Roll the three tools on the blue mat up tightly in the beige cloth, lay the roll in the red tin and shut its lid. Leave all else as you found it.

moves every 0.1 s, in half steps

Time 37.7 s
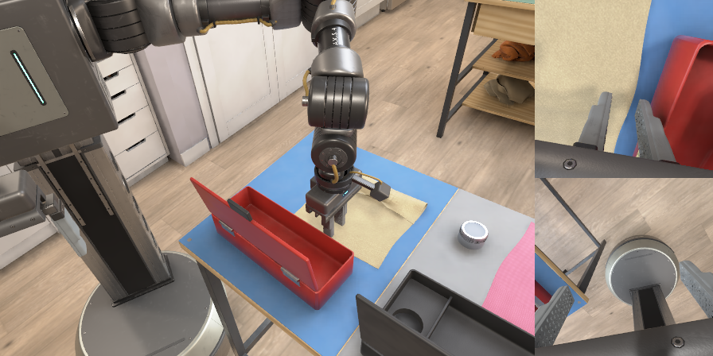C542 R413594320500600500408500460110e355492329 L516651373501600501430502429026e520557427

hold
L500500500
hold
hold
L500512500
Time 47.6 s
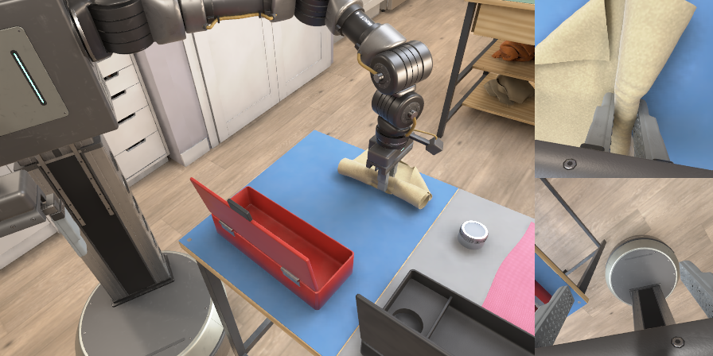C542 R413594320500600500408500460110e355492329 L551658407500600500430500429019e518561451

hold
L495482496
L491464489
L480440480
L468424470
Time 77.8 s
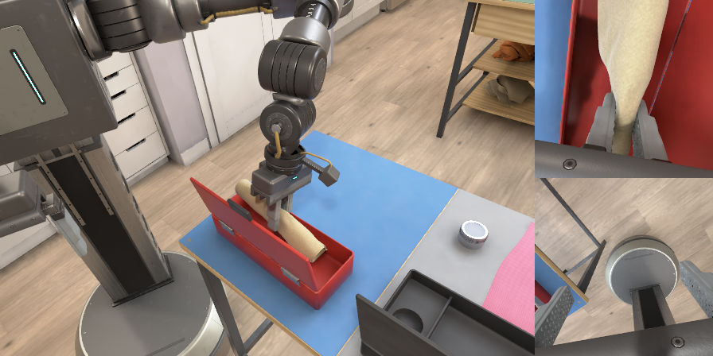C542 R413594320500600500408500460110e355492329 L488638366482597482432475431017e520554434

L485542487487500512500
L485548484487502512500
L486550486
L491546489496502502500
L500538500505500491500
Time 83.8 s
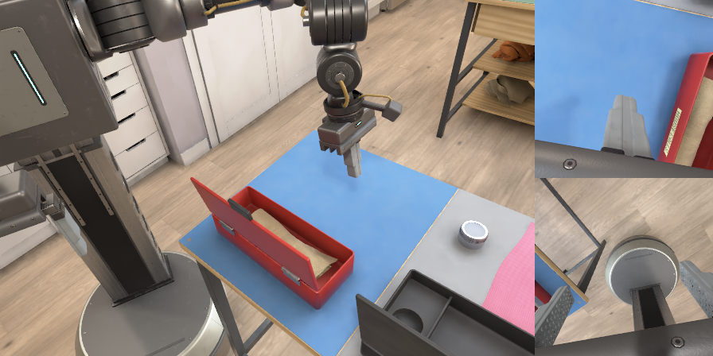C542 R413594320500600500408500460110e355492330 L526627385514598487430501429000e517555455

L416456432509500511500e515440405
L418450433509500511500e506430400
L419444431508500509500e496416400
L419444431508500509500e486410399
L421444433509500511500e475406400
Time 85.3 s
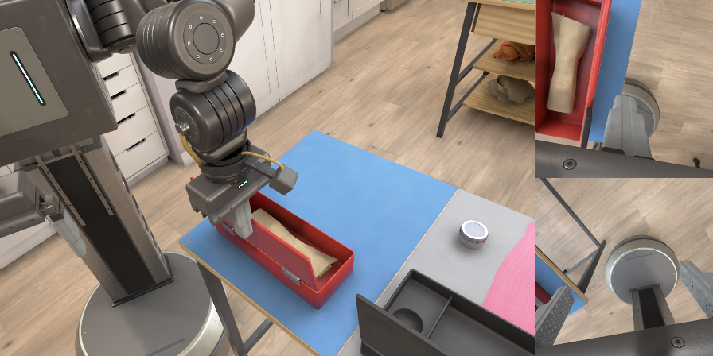C542 R413594319500600500408500460110e355492330 L478612341501600500430501429000e505522392

L505562504
L505546504
L502526501
L499510502
L499502502500500500500
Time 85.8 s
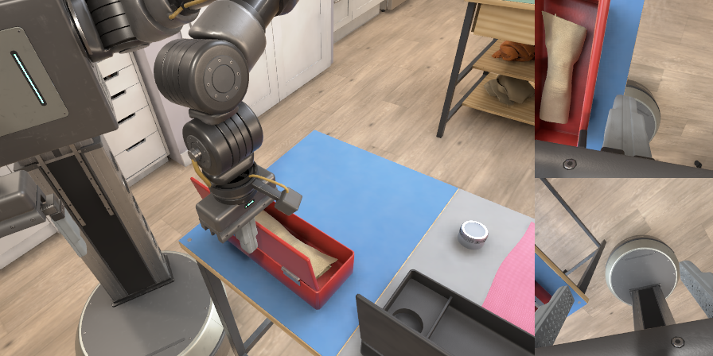C542 R413594319500600500408500460110e355492330 L478621342500600500430500429000e506528390

hold
hold
L517498514
L532496530
L545498543
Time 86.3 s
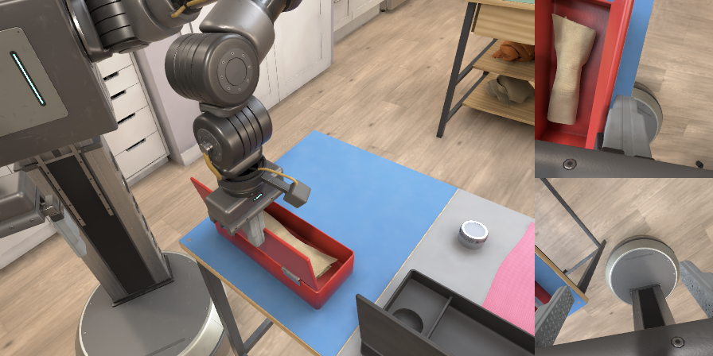C542 R413595319500600500408500460110e355492330 L481620344500600500430500429000e508528394

L549502550
L552510553
L551518551
L548528549
L546536547
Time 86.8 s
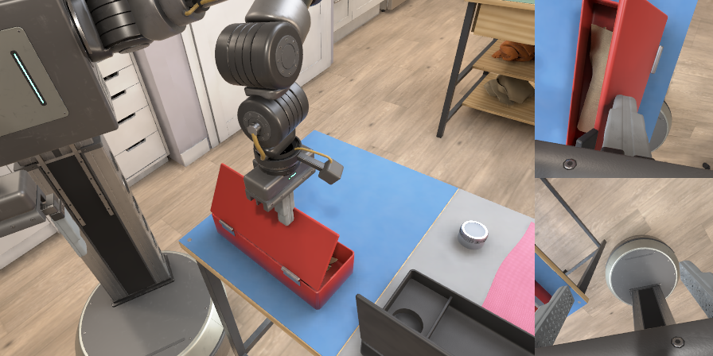C542 R413594320500600500408500460110e355492330 L494624358500600500430500429000e515533409

L542540543
L539544538e513526537
L531554532e509526523
L523560522e510538516
L515554513e509544511
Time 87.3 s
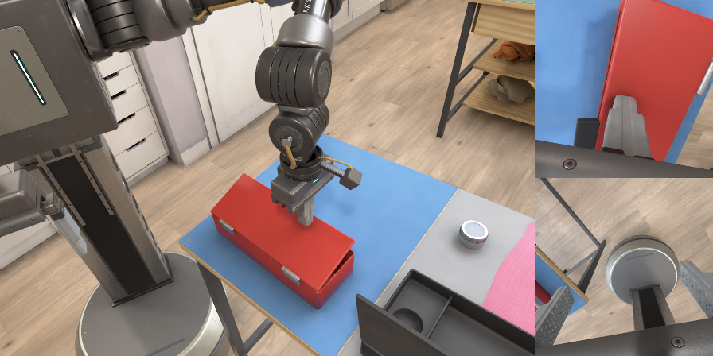C542 R413594320500600500408500460110e355492330 L502637366500600500430500429000e518541418

L509542508e506536505
L505530504500500500500
L500522503
L499516502
L499514502
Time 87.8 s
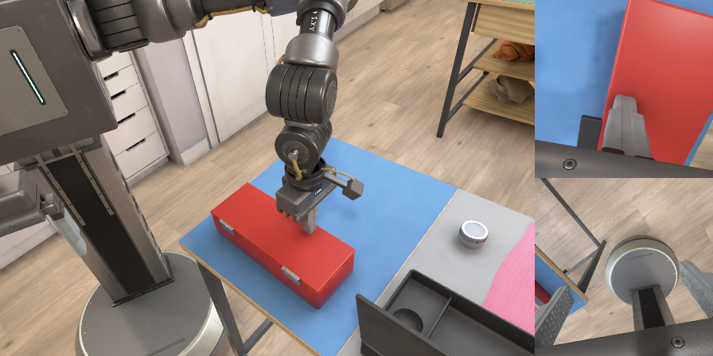C542 R413594320500600500408500460110e355492329 L503643367500600500430500429000e519546418

L499514502
L499514502
hold
hold
L499498502
L497482503
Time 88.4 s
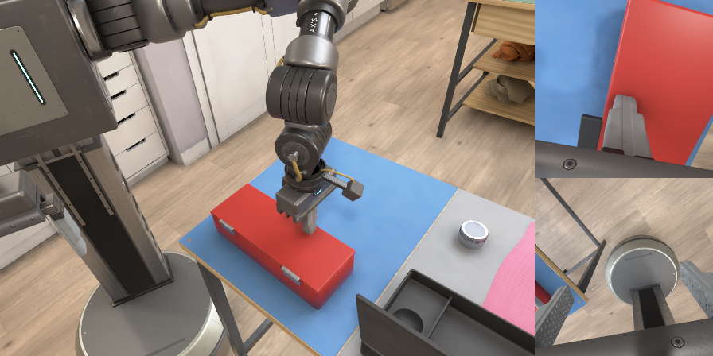C542 R413595320500600500408500460110e355492329 L503643367500600500430500429000e519547418

L492460506
L482440511500500500540
L471428522500500500540
L463422529500500500540
L459422536500500500540e494464529
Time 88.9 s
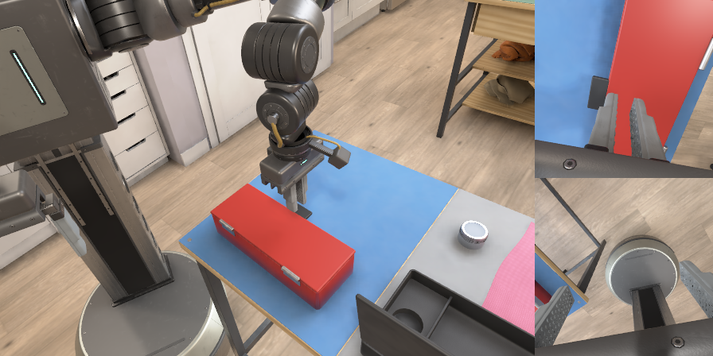C542 R413594320500600500408500460110e355492330 L497627371500600500430500429022e519541424

L458422537502500501540e491454526
L459430536502500501540e489450525
L464440530502500501527e489454519
L475460520e490464512
L487478510e495482506
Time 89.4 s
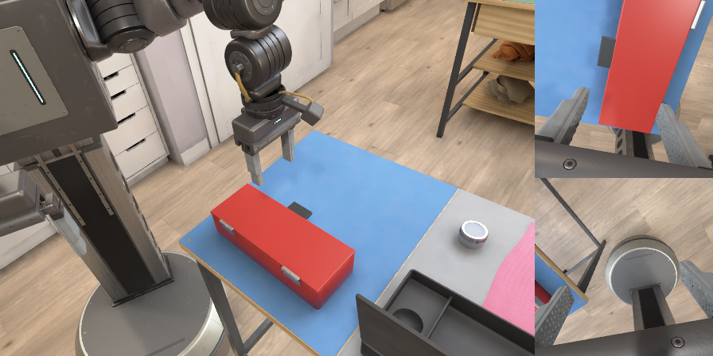C542 R413594320500600500408500460110e355492329 L489613378500600500430500429071e517531430

L495492503
hold
hold
hold
hold
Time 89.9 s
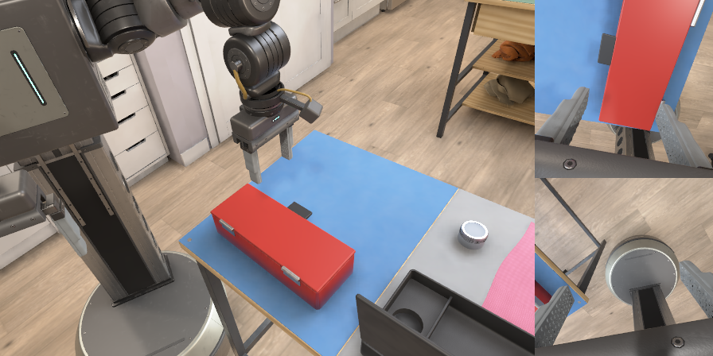C542 R413594320500600500408500460110e355492330 L489612379500600500430500429071e516530430

hold
hold
hold
hold
hold
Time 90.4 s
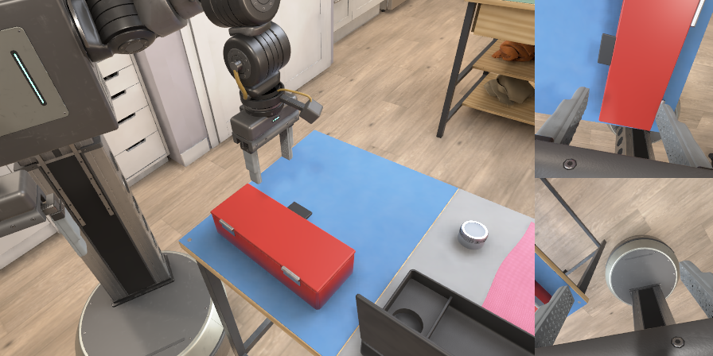C542 R413594320500600500408500460110e355492330 L489612379500600500430500429071e516530430

hold
hold
hold
hold
hold
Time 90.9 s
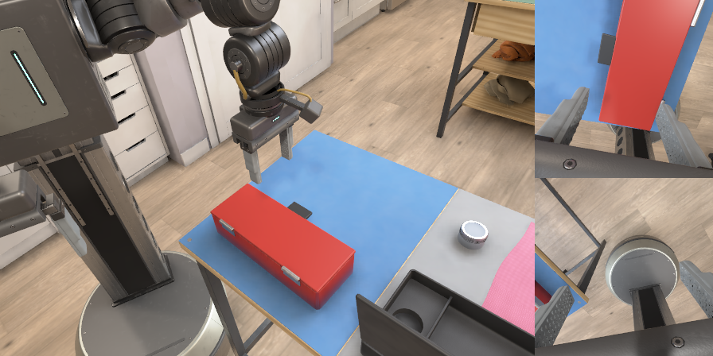C542 R413594320500600500408500460110e355492330 L489612379500600500430500429071e516530430

done
